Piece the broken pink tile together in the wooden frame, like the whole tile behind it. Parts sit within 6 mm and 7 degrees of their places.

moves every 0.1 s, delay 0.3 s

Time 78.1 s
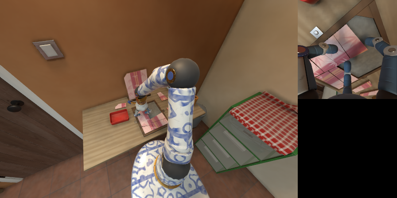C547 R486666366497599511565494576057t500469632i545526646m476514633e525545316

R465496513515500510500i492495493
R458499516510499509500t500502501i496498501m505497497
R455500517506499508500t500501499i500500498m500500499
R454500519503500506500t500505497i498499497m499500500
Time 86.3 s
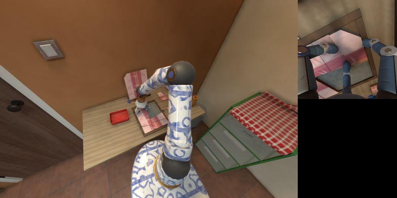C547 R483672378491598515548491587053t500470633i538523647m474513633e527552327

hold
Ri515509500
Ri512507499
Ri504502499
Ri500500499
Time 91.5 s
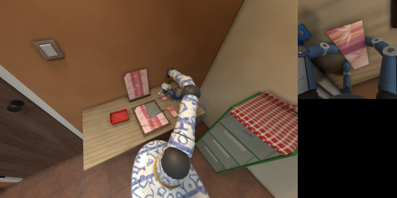C547 R536675422489599491410493543057t500471633i543525647m474513633e557596349

hold
R500500500
R500496500
R500490500502500499500
R499481498507501498500
R498474495513501497500e519463478
R496470489520501495500e522448464
R494471484526501493500e516438455
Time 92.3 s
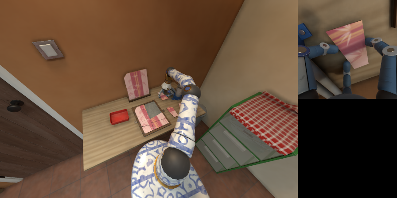C547 R536674422489599492410493543057t500471633i543525647m474514633e557595349

R491477476528501493500
R488485470526501494500
R485494466519500496500
R484498464511501499500
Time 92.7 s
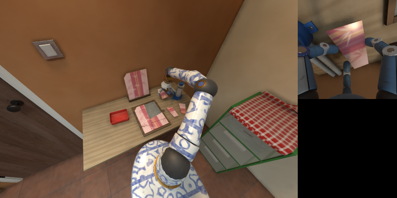C547 R535662420497598520410488542057t500471633i543525647m474514633e564574335

R485501464504504503500
R486501464500509507500
R486500466499516511500e486485482
R485500466498524515500
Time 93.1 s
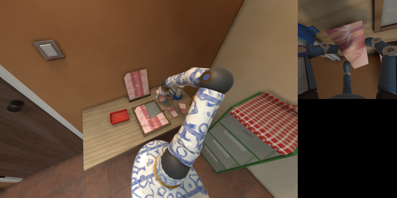C547 R530658408503588548410482539057t500471633i543525647m474514633e554552319

R485500466495533519500
R486500467493539522500
R486501467491543523500
R486501467490545522500
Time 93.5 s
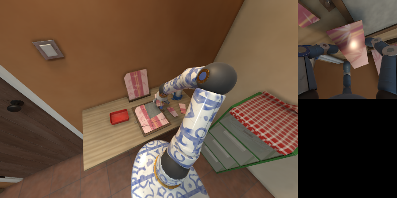C547 R524658393500588548424469557057t500471633i543525647m474514633e546544311

R486505470488545520500e499498495
R487511473486542517500
R490518479484535513500
R492522484484526509500
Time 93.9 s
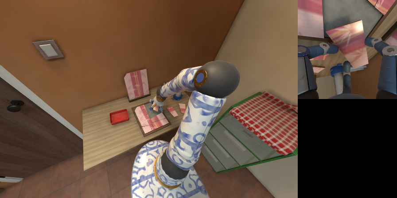C547 R518658378498592538482462591057t500470633i543525647m474514633e541540304

R495520491487517506500
R497514495492509503500
R499506497496504501500
hold
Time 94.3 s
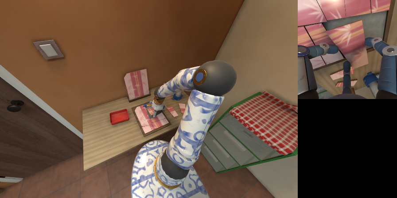C547 R514663369496597522532480593057t500471633i543525647m474514633e543542309

hold
hold
R500501501
R501503501501499499500
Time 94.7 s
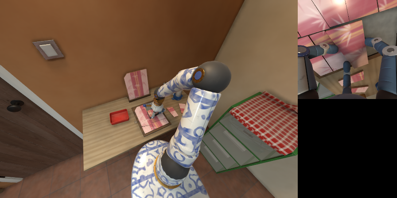C547 R513668367495599512544492589057t500471633i543525647m474514633e544545313

R501504501
R501504500500500499500
R500505500
R499504499
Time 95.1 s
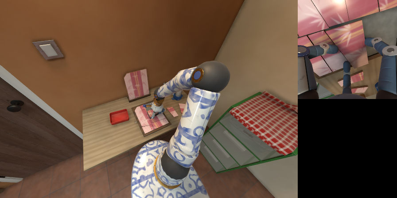C547 R513669367495599513543491590057t500471633i543525647m474514633e544545313

R497502498
R497501498498500500500
R498502499495500500500
R501503499495501500500
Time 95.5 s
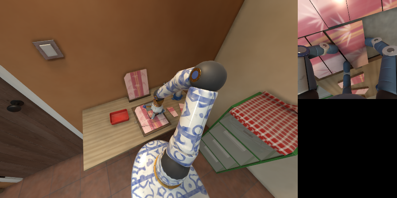C547 R513671367496599512543491590057t500471633i543525647m474514633e543546315

R503501498497502500500
R503500496
hold
hold
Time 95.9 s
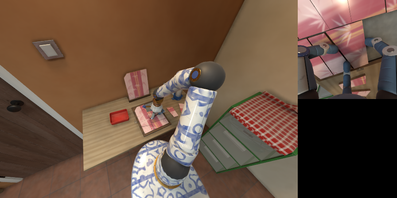C547 R513672366496600507544495590057t500471633i543525647m474514633e544547317

hold
Ri512507500
Ri515508499
Ri515509499
Ri508504499
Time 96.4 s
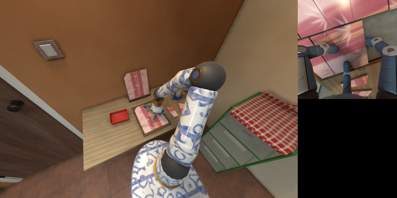C547 R513672365496600507545496589057t500471633i543525647m474514633e545547317

Ri499499500
Ri495497500
hold
hold
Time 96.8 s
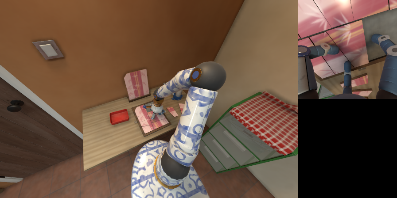C547 R513672365496600507545496589066t500473632i557533646m476515633e545547317

Ri498499500
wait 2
R500491500
R500482500
R502475500503498499500
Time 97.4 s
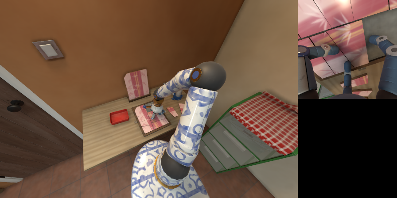C547 R513672365496600506545496589062t500473632i552530646m476515633e545547317

R505473501506495498500e498486473
R512477503509488497500
R521483505511480495500
R531491507511470491500
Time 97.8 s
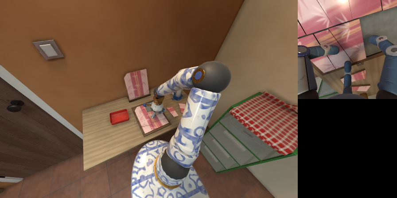C547 R514666365497600508544494590061t500473632i552530646m476515633e544544312

R539497510509463488500
R546500512506459485500
R550501513503458484500e528507496
R548505513498458487500e545517502
